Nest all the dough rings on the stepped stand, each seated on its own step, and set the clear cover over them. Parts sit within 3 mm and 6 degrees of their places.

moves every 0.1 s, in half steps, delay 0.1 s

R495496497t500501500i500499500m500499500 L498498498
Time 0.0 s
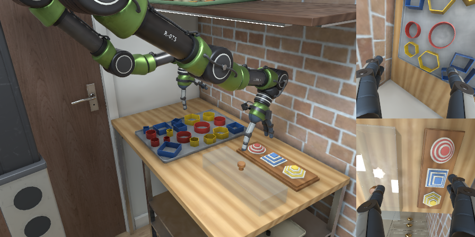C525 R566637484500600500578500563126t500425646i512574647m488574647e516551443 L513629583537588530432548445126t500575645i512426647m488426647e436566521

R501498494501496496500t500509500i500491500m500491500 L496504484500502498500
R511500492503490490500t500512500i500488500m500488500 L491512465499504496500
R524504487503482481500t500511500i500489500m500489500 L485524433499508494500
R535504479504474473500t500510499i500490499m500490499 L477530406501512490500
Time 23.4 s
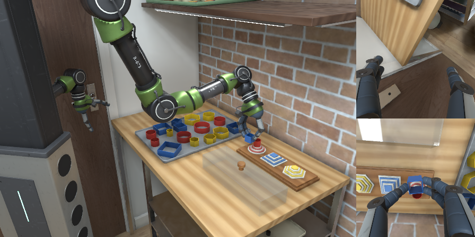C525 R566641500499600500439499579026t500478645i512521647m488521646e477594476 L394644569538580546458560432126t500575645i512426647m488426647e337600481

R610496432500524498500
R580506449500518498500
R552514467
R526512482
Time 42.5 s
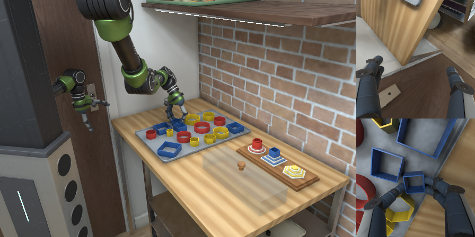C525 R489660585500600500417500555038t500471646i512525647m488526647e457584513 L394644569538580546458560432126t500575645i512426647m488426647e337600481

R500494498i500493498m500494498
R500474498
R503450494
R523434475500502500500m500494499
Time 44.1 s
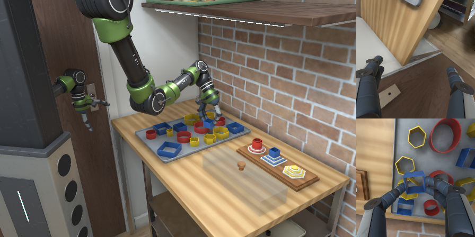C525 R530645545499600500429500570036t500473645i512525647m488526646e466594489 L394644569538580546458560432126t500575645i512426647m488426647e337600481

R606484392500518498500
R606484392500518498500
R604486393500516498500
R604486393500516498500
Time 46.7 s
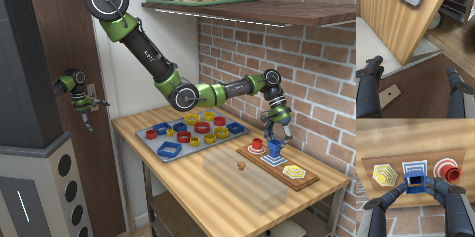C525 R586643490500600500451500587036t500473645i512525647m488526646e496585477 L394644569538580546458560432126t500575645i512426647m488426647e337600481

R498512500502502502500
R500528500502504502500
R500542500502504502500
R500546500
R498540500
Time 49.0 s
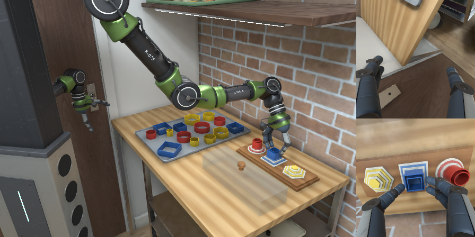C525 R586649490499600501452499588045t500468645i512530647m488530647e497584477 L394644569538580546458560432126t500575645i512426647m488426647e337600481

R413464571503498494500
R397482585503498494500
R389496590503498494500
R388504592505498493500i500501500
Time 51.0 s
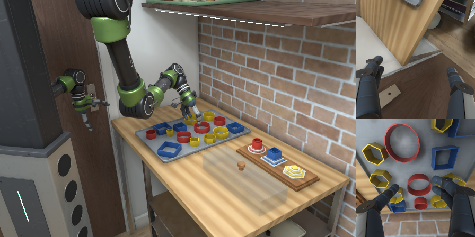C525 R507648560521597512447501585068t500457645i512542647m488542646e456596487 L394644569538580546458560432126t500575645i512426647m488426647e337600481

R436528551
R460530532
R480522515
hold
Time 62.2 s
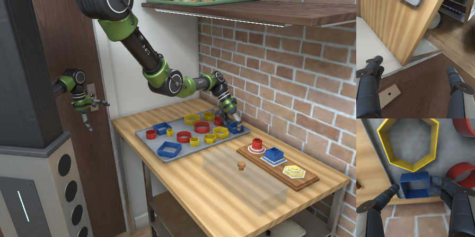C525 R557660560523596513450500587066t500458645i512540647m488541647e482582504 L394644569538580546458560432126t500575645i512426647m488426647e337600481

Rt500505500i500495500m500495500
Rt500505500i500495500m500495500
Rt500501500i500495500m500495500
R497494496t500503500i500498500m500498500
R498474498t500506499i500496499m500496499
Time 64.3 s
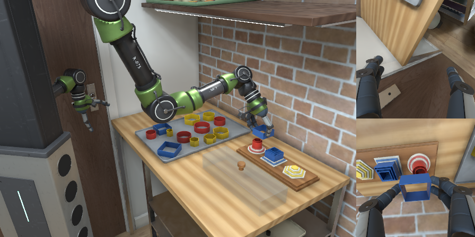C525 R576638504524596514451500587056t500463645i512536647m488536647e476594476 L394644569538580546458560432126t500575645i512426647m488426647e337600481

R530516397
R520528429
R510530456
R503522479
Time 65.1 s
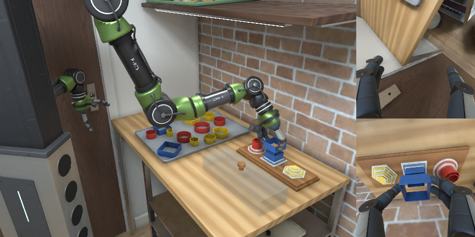C525 R582643487524596513451500587056t500463645i512536647m488536647e477595470 L394644569538580546458560432126t500575645i512426647m488426647e337600481

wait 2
R500516498
R502536498502500502500
R502552498
R502558498
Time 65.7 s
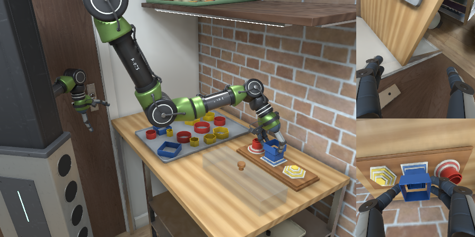C525 R582646487523596514451500587056t500463645i512536647m488536647e477595470 L394644569538580546458560432126t500575645i512426647m488426647e337600481

R500550498
R498536498
R496520499
hold
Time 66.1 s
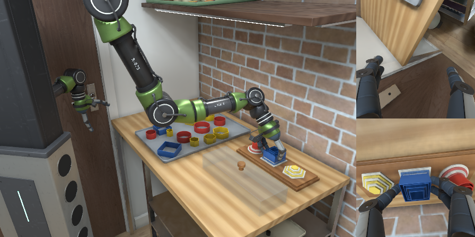C525 R582654487523596514451499587056t500463645i512536647m488536647e478594470 L394644569538580546458560432126t500575645i512426647m488426647e337600481

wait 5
Rt500504500i500496500m500496500
R498496498t500499500i500499500m500499500
R498494498t500498500i500502500m500502500
R498490498t500497500i500503500m500503500
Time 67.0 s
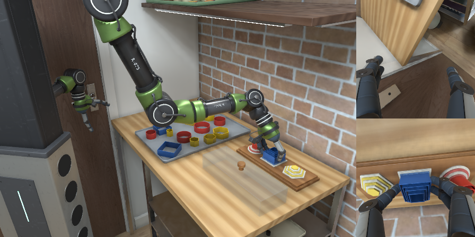C525 R582655487523596514451499587057t500463645i512536647m488536647e478594470 L394644569538580546458560432126t500575645i512426647m488426647e337600481

R498468498500496500500t500497500i500504500m500504500
R492444503498492500500t500493500i500508500m500508500
R467430523498484502500t500487500i500514500m500513500
R434432547497474505500i500512500
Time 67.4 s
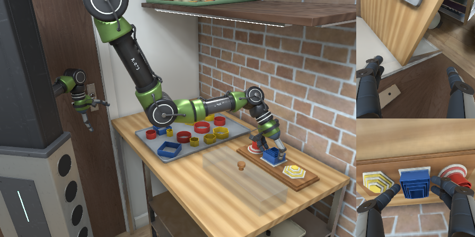C525 R582651487523596514450499586065t500458645i512540647m488540647e477595470 L394644569538580546458560432126t500575645i512426647m488426647e337600481

R405452570497464505500
R386474582497458505500
R377492588495456507500
R375500590495454507500m500501500
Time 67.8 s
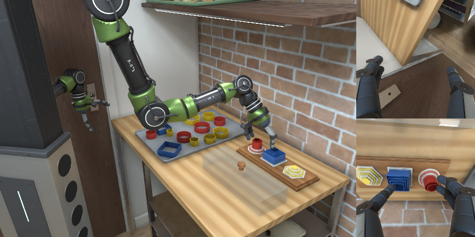C525 R570643496518597516436500577087t500448645i512552647m488551647e469597469 L394644569538580546458560432126t500575645i512426647m488426647e337600481

R375504592495452507500
R375506590495450505500
R375506590493448505500
R375506590493446505500
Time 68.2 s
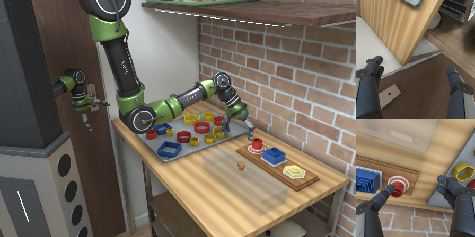C525 R551644511511598516419500559088t500447645i512552647m488552647e457599467 L394644569538580546458560432126t500575645i512426647m488426647e337600481

R377506590493446505500
R377506590493446505500
R377506590492448503500
R377506590492448503500
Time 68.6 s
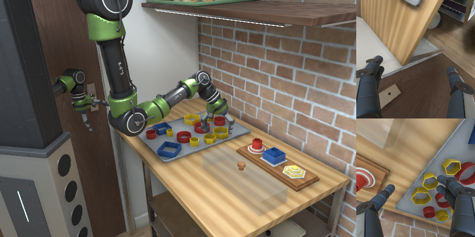C525 R532645525505599514406500533088t500447645i512552647m488552647e450600464 L394644569538580546458560432126t500575645i512426647m488426647e337600481

R377506590492448503500
R377506590492446503500
R375506590492448501500
R373506592492448501500
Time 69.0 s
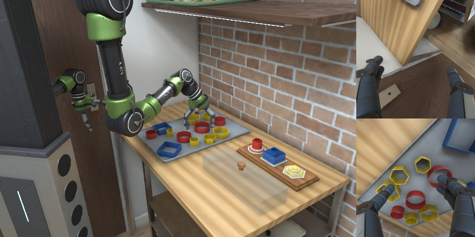C525 R513646540501600509400500505088t500447645i512552647m488552647e448600463 L394644569538580546458560432126t500575645i512426647m488426647e337600481

R373506592492450499500
R373506592494450499500
R373506592494452499500
R375506592494456499500
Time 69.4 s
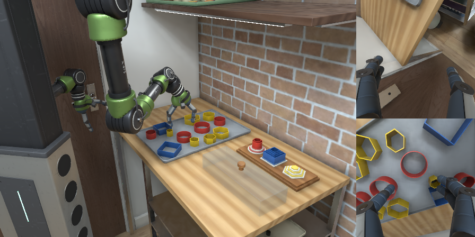C525 R493647554499600504402500478088t500447645i512552647m488552647e449600466 L394644569538580546458560432126t500575645i512426647m488426647e337600481

R383510587496460499500
R395516575496466499500
R423524555498476500500
R448528535498484500500
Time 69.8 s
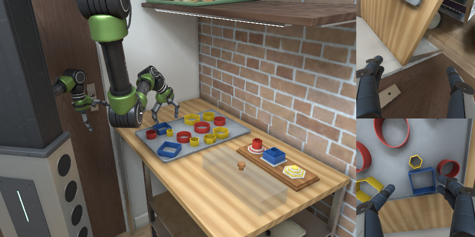C525 R475649568500600501410500457088t500447645i512552647m488552647e448599474 L394644569538580546458560432126t500575645i512426647m488426647e337600481

hold
R489512506
hold
hold
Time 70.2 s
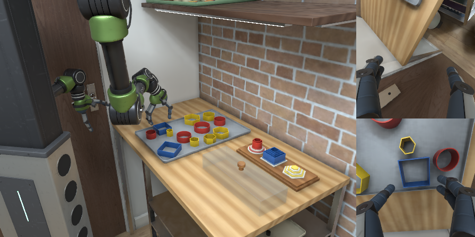C525 R469653573500600499413500450088t500447645i512552647m488552647e448599478 L394644569538580546458560432126t500575645i512426647m488426647e337600481

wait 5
R502500498
hold
hold
hold
R500516498t500505500i500497500m500496500
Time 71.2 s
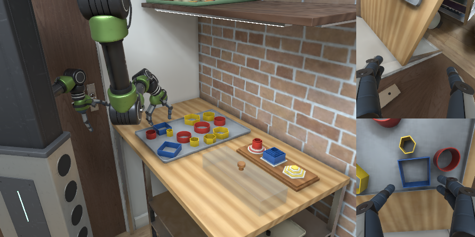C525 R469653573500600500413500450088t500447645i512552647m488552647e448599478 L394644569538580546458560432126t500575645i512426647m488426647e337600481

R500532498t500506500i500496500
R500540498t500506500i500496500m500495500
R500538498t500506500i500496500m500495500
R500526498t500506500i500495500m500495500
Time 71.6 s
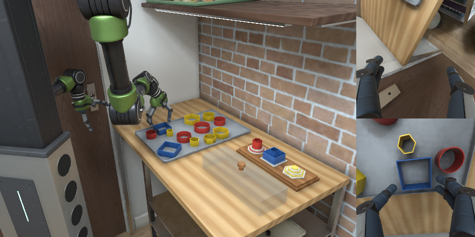C525 R469657573500600500413500450079t500452645i512549647m488548647e448599478 L394644569538580546458560432126t500575645i512426647m488426647e337600481

Rt500506500m500495500
Rt500505500i500495500m500495500
Rt500505500i500495500m500495500
Rt500500501i500495500m500501500
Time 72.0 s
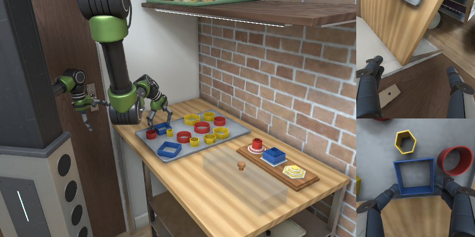C525 R469660573500600500413500450068t500459645i512544647m488543647e448599478 L394644569538580546458560432126t500575645i512426647m488426647e337600481

R500496498t500502500i500499500m500499500
R500476498t500505500i500497500m500496500
R503452495t500510499i500495500m500493500
R528434480500510500500t500510498i500494499m500493499
R557430460500520500500i500493499m500492499
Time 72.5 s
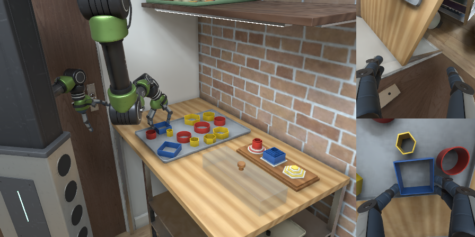C525 R469658572500600500413500450067t500459646i512543647m488543647e448599478 L394644569538580546458560432126t500575645i512426647m488426647e337600481

R587444440500530500500t500509499i500492499
R607462425500536500500
R618476417500540500500
R622484417500542500500
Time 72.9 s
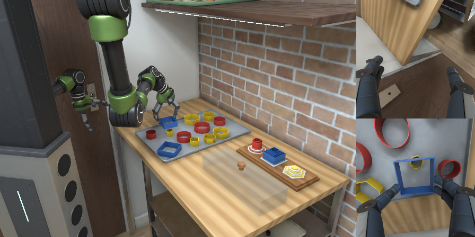C525 R480649565500600500408500462066t500460645i512543646m488543646e449599474 L394644569538580546458560432126t500575645i512426647m488426647e337600481

R622486417500544498500
R622486417500546498500
R621486415498548498500
R621488415498550498500
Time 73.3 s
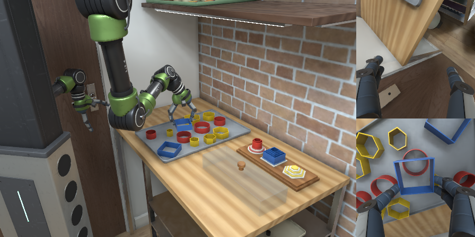C525 R499646552499600500401499484066t500460645i512543646m488543646e450600470 L394644569538580546458560432126t500575645i512426647m488426647e337600481

R621488415498550498500
R622488417500550498500
R622486417500550498500
R620486417500550500500
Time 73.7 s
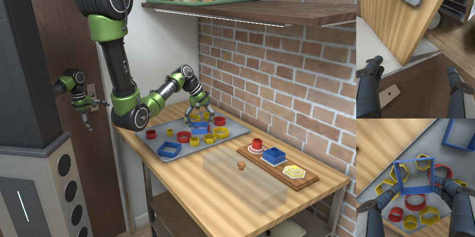C525 R518645539499600500401499511066t500460645i512543646m488543646e453599470 L394644569538580546458560432126t500575645i512426647m488426647e337600481

R619486415500552500500
R620486417500552498500
R619486415498552498500
R622486417498550498500
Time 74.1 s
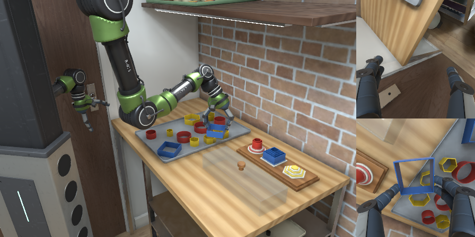C525 R537643527499600501407499538066t500460645i512543646m488543646e460598473 L394644569538580546458560432126t500575645i512426647m488426647e337600481

R621486415498548498500
R621486415500548498500
R621486415500546498500
R621484415500546498500
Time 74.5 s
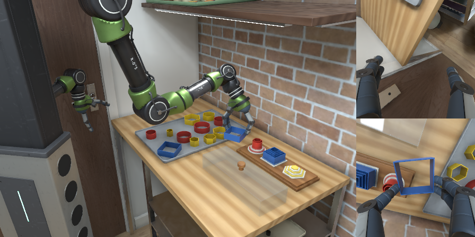C525 R556641514499600500421499561066t500460645i512543646m488543646e471595477 L394644569538580546458560432126t500575645i512426647m488426647e337600481

R621484415498544500500
R618486417498542500500
R608494422500536498500
R596504432500530498500
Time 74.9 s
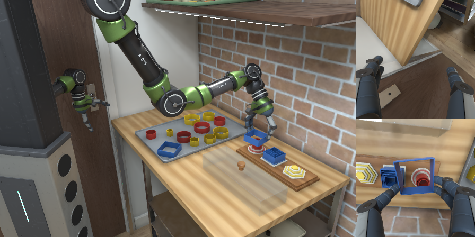C525 R576639501499600500438499578066t500460645i512543646m488543646e487589479 L394644569538580546458560432126t500575645i512426647m488426647e337600481

R568516450500522498500
R542522468500514498500
R518518483500508498500
hold
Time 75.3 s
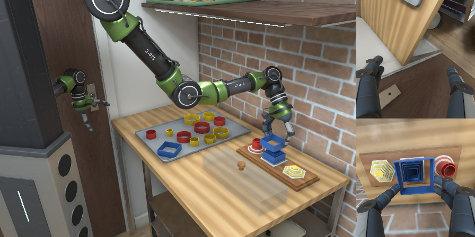C525 R588641492499600500449499586066t500460645i512543646m488543646e498583479 L394644569538580546458560432126t500575645i512426647m488426647e337600481

hold
hold
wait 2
R498498498
hold
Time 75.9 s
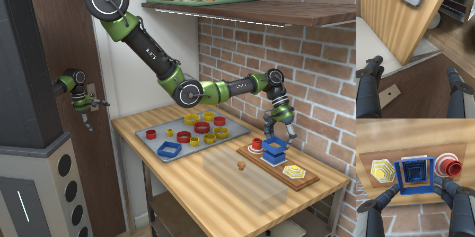C525 R590643491500600500451500587066t500460645i512543646m488543646e499582479 L394644569538580546458560432126t500575645i512426647m488426647e337600481

R498498498
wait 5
R496496499
hold
hold
hold
R498510498500500502500
R499524496
R499540496
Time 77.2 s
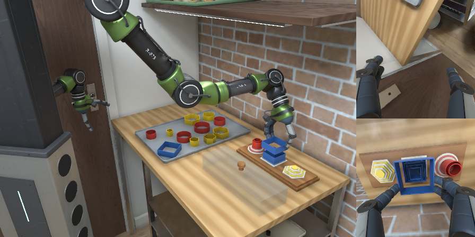C525 R589643491500600500451500587066t500460645i512543646m488543646e499582479 L394644569538580546458560432126t500575645i512426647m488426647e337600481

R499550496
R498550498
R498542498
R498532498
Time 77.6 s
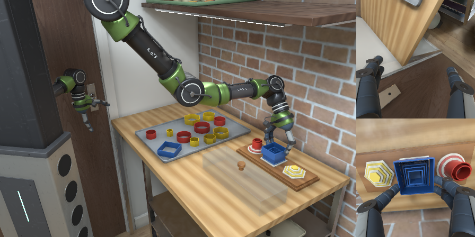C525 R590650491499600500451499587066t500460645i512543646m488543646e500581479 L394644569538580546458560432126t500575645i512426647m488426647e337600481

R498522498
hold
hold
hold
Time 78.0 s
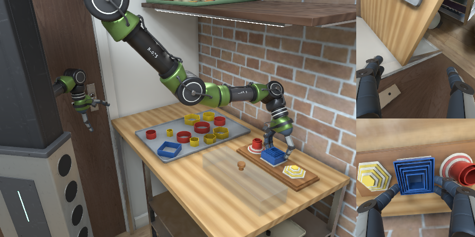C525 R590655491499600500451499587066t500460645i512543646m488543646e501580479 L394644569538580546458560432126t500575645i512426647m488426647e337600481

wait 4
Rt500505500i500496500m500496500
R498496498t500499500i500500501m500500501
R498494498t500499500i500502500m500502500
R498490498t500497500i500503500m500503500
R496468499500498500500t500496500i500504500m500504500
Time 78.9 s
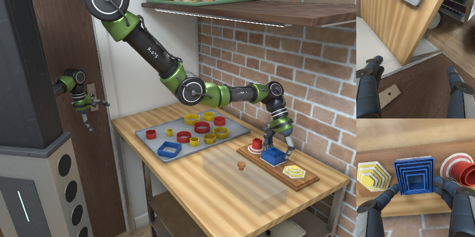C525 R590655491499600500451499587068t500459645i512544647m488544647e501580479 L394644569538580546458560432126t500575645i512426647m488426647e337600481

R492446499t500490500i500507500m500507500
R475434506500494500500t500485500i500513500m500513500
R451436511500492500500i500510500m500510500
R420454517500488500500
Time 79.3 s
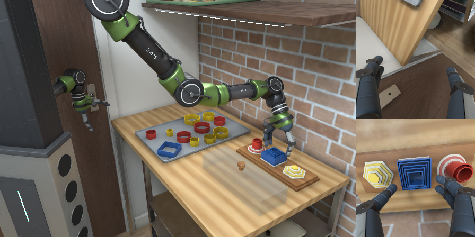C525 R589649491499600500450500586085t500450645i512551647m488551647e499582479 L394644569538580546458560432126t500575645i512426647m488426647e337600481

R394470523500484500500
R371486528500480500500
R357494532500478500500
R349500535500476500500
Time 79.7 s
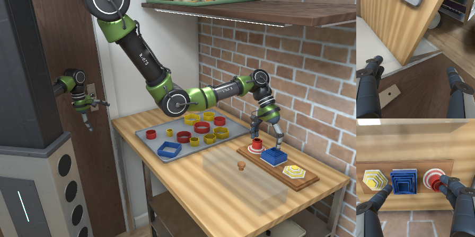C525 R575643495499600500443500582098t500442645i512557647m488557647e485590476 L394644569538580546458560432126t500575645i512426647m488426647e337600481

R345502535500474502500
R345502535500474502500
R343504534500472502500
R345504533500472500500
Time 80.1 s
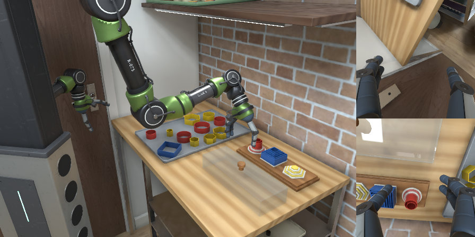C525 R552644501500600500433500574098t500442645i512557647m488557647e465598471 L394644569538580546458560432126t500575645i512426647m488426647e337600481

R343504534500472500500
R345502533502472500500
R345502535502474502500
R345504535502474502500
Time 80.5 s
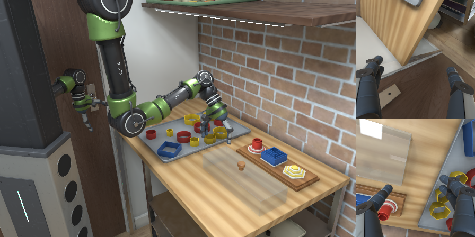C525 R528644506500600499422501563098t500442645i512557647m488557647e449600462 L394644569538580546458560432126t500575645i512426647m488426647e337600481

R345504535500474502500
R347506535500474502500
R349508533500476502500
R361520531502480502500
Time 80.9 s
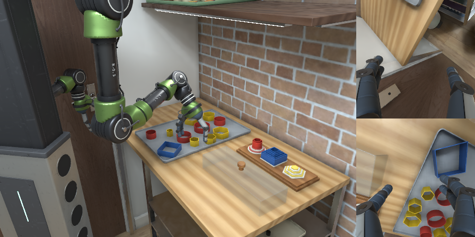C525 R504645512500600499414501551098t500442645i512557647m488557647e440599451 L394644569538580546458560432126t500575645i512426647m488426647e337600481

R379532527502482502500
R414542518
R447542511500492502500
R475532506
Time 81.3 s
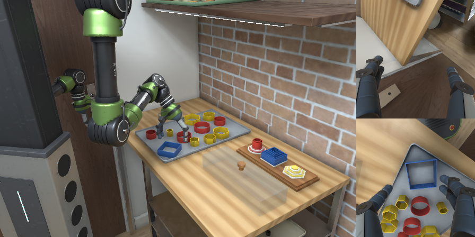C525 R484649517501600500409501542098t500442645i512557647m488557647e441598443 L394644569538580546458560432126t500575645i512426647m488426647e337600481

hold
hold
hold
hold
